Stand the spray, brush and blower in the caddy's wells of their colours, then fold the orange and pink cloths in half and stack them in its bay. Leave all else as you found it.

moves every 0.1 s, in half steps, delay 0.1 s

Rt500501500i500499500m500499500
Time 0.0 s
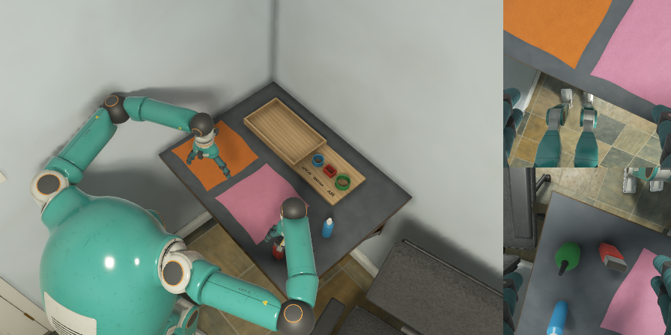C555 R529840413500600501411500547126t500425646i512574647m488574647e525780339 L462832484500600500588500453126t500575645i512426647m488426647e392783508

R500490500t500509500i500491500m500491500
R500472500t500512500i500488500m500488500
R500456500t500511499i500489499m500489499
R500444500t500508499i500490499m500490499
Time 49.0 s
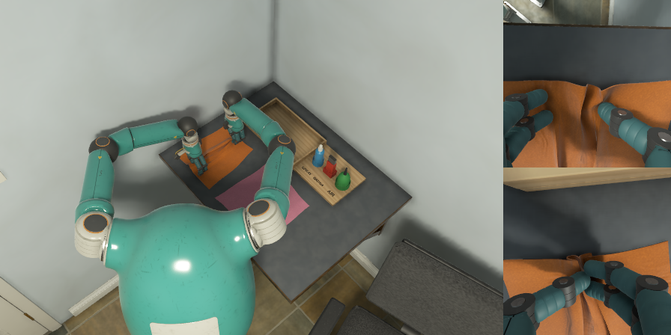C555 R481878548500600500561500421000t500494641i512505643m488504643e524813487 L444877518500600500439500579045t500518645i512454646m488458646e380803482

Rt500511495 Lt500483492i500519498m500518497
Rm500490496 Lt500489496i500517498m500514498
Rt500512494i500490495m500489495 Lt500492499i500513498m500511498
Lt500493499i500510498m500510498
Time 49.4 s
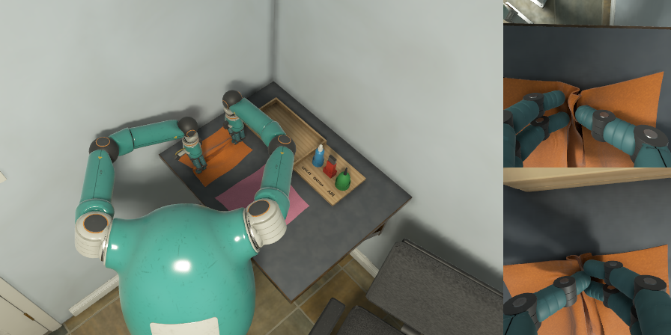C555 R481878548500600500561500421000t500495642i512505644m488504644e524813487 L444878518500600500439500580005t500497636i512472645m488476644e380804482

Lt500493499i500508498m500509498
Ri500490496 Lt500492498i500508498m500510498
Li500508498
Rt500512494 Lt500492497i500509498m500512497
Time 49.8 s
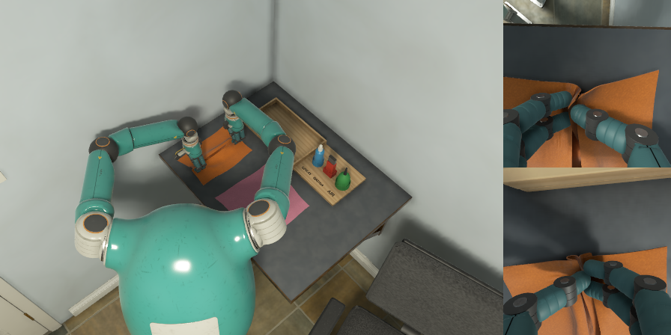C555 R481878548500600500561500421000t500495642i512505644m488503644e524813487 L443877518500600500439500579000t500493638i512477645m488478645e380803482

Rm500489495 Lt500491496i500510498
Ri500490495 Lm500514496
Lt500490495i500511497
Ri500489495 Lm500515496
Rt500513493 Li500512497
Lt500490494m500516495
hold
Lt500489493
Lm500516495
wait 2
R500496502 L500500500i500511496
R500490500t500507496i500495497m500495497 L500494500
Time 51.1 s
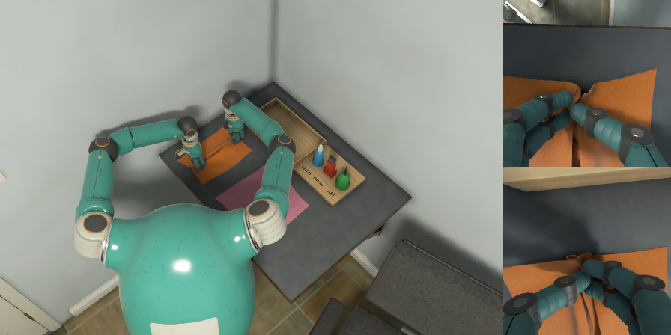C555 R481878548500600500561500421000t500495642i512504644m488503644e524813487 L443877518500600500439500579000t500493641i512479645m488479646e380803482

R498486500t500491501i500510501m500510501 L502484500
R498486500t500478503i500522502m500523502 L504472503
R498490500t500475504i500524503m500525502 L505464505
R498494498t500483503 L507462505
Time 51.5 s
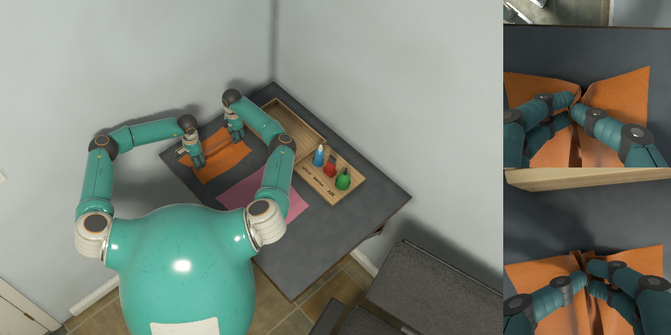C555 R481876548500600500561500421009t500487643i512512645m488512645e525812488 L444874518500600500439500579000t500493641i512479645m488479646e380801482

R498496498t500493501m500508501 L507464505
R498496498i500503500 L507464505
R496498497m500501500 L507464505
L508464503
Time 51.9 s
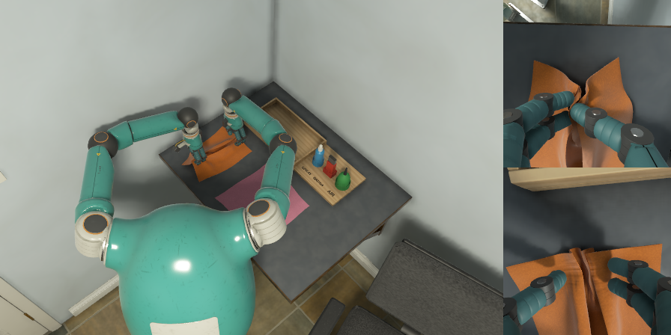C555 R481874548500600500561500421042t500470646i512529647m488529647e525811488 L445866520500600500439500579000t500493641i512479645m488479646e381797482

L506466503
R498502498 L505470505
L502484502
hold
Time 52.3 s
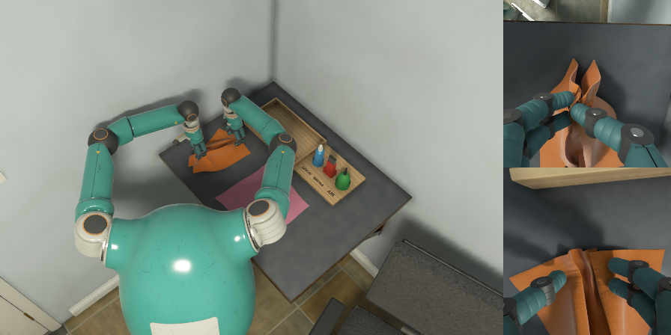C555 R480874548500600500561500421042t500470646i512529647m488529647e525811488 L446858521500600500439500579000t500493641i512479645m488479646e382793483

R500500500
hold
hold
hold
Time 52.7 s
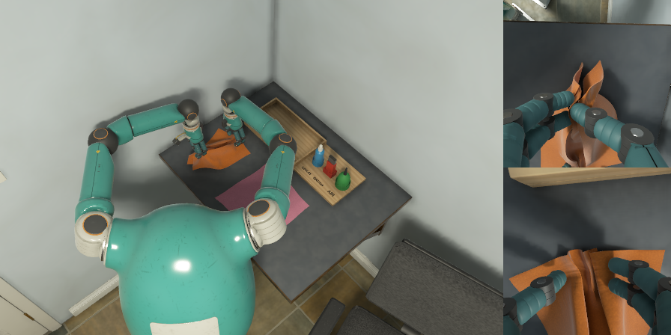C555 R480874548500600500561500421042t500470646i512529647m488529647e525811488 L446858520500600500439500580000t500493641i512479645m488479646e382793483

hold
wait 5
R498502500
R493508495
R485516492
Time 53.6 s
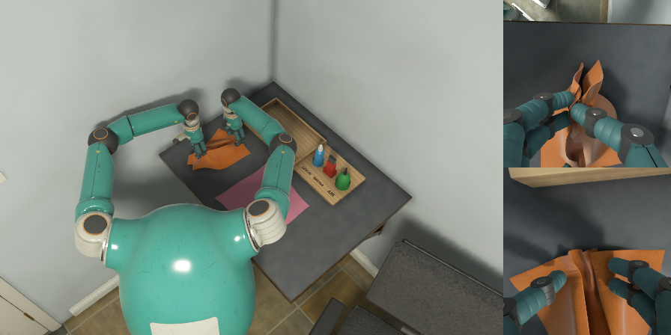C555 R480874548500600500561500421042t500470646i512529647m488529647e525811488 L446858520500600500439500579000t500493641i512479645m488479646e382793483

R489520492
R496520497
hold
R500508500
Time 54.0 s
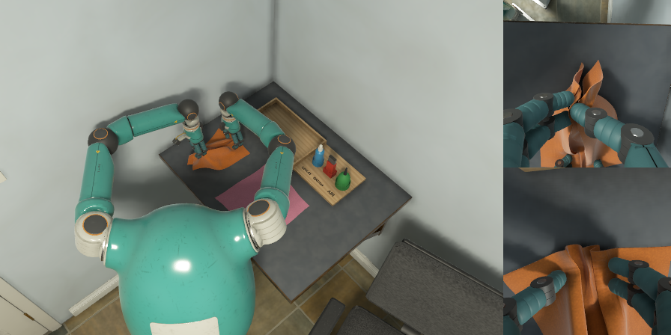C555 R478878546500600500561500421042t500470646i512529646m488529647e524813487 L446858520500600500439500580000t500493641i512479645m488479646e382793483

hold
Ri500499500
Rm500499500
hold
R500506500t500504500i500496500m500496500
R500504500t500505500m500495500
R500502500i500496500
Rt500506500i500495500m500495500
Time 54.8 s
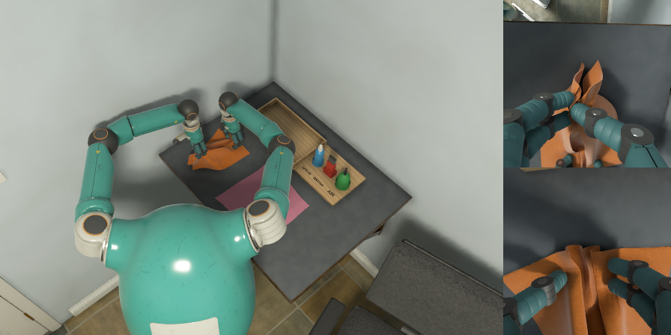C555 R478878546500600500561500421040t500471646i512528646m488528647e524813487 L446858520500600500439500580000t500493641i512479645m488479646e382793483

Rt500506500m500495500
Rt500506500i500495500m500495500
Rt500506499i500495500m500495500
Rt500507499i500495500m500495500
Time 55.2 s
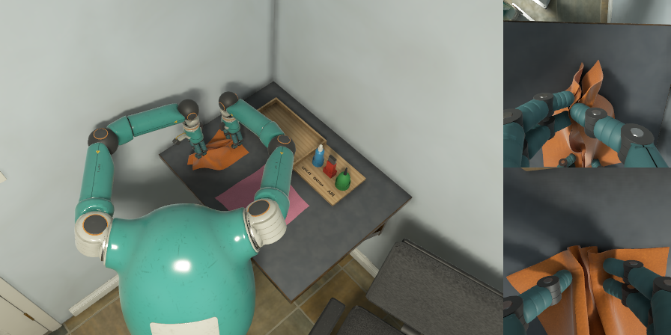C555 R478878546500600500561500421030t500477646i512523646m488523647e524813487 L446858520500600500439500580000t500493641i512479645m488479646e382793483

Ri500495500m500495500
Rt500505500i500495500m500495500
Rt500504500i500495500m500494500
Rt500505500i500495500
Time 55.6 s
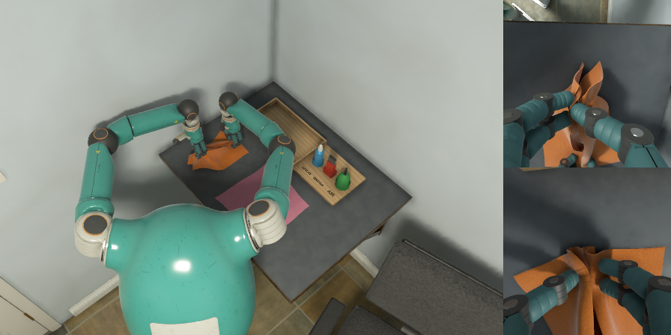C555 R478878546500600499561500421019t500483645i512519647m488520647e524813487 L447858520500600500439500580000t500493641i512479645m488479646e382793483

Rt500505500i500495500m500498499
Rt500505500i500495500
Rt500505500i500494500
Rt500505500i500499500
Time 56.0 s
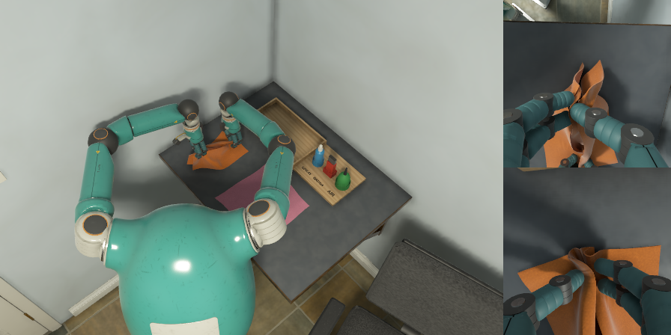C555 R478878546500600499561499421011t500489645i512515647m488518647e524813487 L446858520500600500439500579000t500493641i512479645m488479646e382793483

Rt500505500i500499499
Rt500505500
Rt500505500
Rt500503499i500497499m500499500
Rt500510495i500490497m500492498
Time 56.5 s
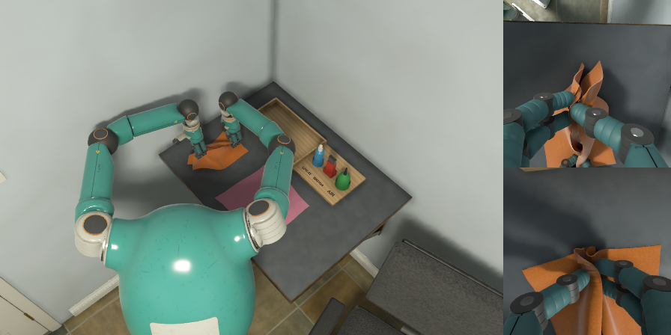C555 R478878546500600500561500421005t500495646i512516647m488518646e524813487 L446858520500600500439500579000t500493641i512479645m488479646e382793483

Rt500517490i500484494m500485495
Rt500520488i500482493m500484494
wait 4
R502490500 L497506504
R502476502 L493510505
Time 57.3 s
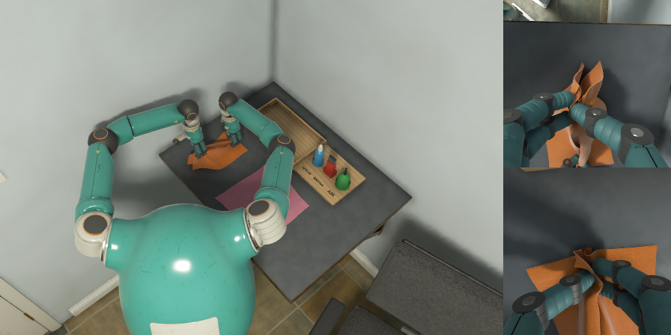C555 R478877546500600500561500421000t500498644i512513647m488514646e524813487 L446858520500600500439500580000t500493641i512479645m488479646e382793483

R503462505m500486494 L491508503
R503454505 L490502502
R501442504 L489492504
R501434504 L491480505
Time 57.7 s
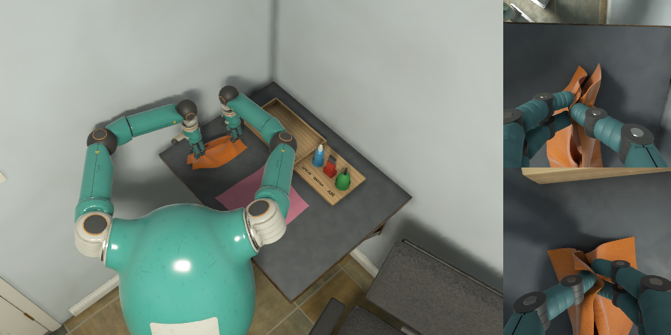C555 R479869547500600500561500421000t500500643i512513646m488513646e525809488 L445859521500600500439500580000t500493641i512479645m488479646e381794483

R503426505 L491472505
R506428503500502500500 L491470505500502500500
R509434493500512500500 L493462509500512500500
R515444482500524500500 L496452512500522500500
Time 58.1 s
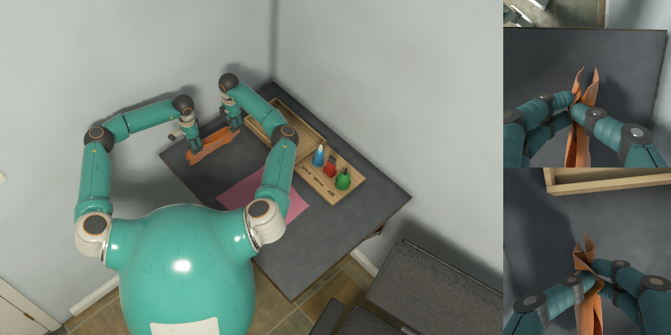C555 R479854548500600500560500420000t500500643i512512646m488513645e526802489 L443853522500600500441500580000t500493641i512479645m488479646e380791482

R523456471498532500500 L500456514500530500500
R526466465498534500500 L502466514500534500500
R526476462500536500500 L506476513500536502500
R528482460500536500500 L510480512500536500500
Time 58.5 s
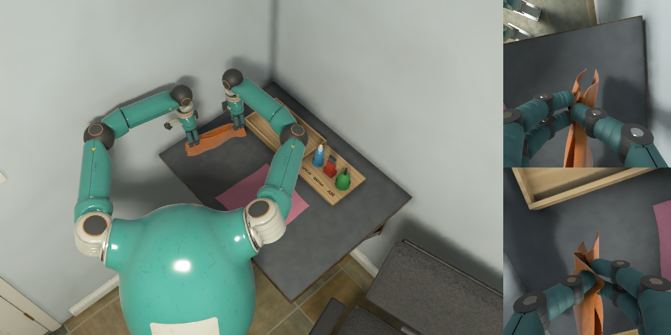C555 R484845541500600500539500408000t500500643i512512646m488513645e533798487 L443844525500600500460500592000t500493641i512479645m488479646e381787482

R529486456498536500500 L515486508500536500500
R527488454498536500500 L517488509500536500500
R521492459500536500500e544488478 L514492514500536500500
R514496464500536500500e535486483 L511496518500536500500
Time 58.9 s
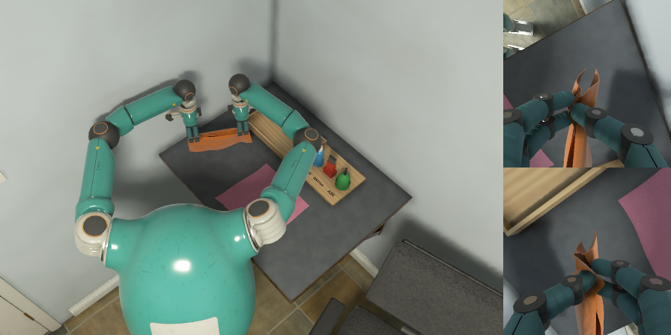C555 R490842532500600500513500401000t500500643i512512646m488513645e544798483 L446841528500600500486500599000t500493641i512479645m488479646e385785483

R510498463498536500500 L511498520500536500500
R510496463498534500500 L514496516500536500500
R511494465500532500500 L516494515502532500500
R509496469500528502500 L517496511502528500500
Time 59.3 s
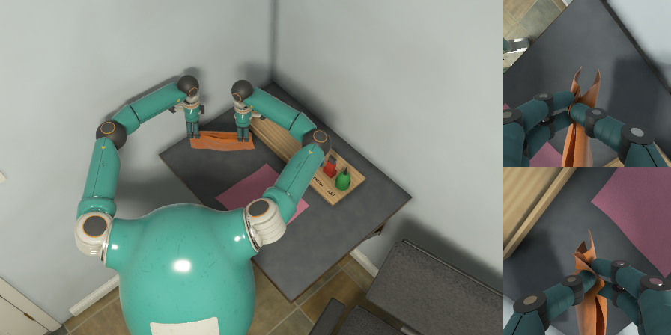C555 R492841524500600500488500401000t500500643i512512646m488513645e551796480 L448840531500600500513500599000t500493641i512479645m488479646e391785483

R506498477500520502500 L513498508500520500500
R502498484498514500500 L507498505500514500500
R501500492498508500500 L504500503
hold
